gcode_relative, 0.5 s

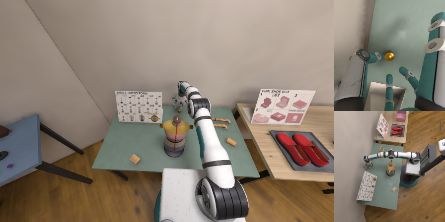R 789 95 90, 0 0 -100, -81 59 0, 52, tips 0 -34 146, 113 -37 129, 20 27 146, -20 28 146, -113 -37 129. Base. Camera 22 191 897, 65 3 -76, 5 -100 0

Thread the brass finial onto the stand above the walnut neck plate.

G91 G1 X0.7 Y-0.4 Z-13.3 A0.0 B0.0 C0.0 S52.4
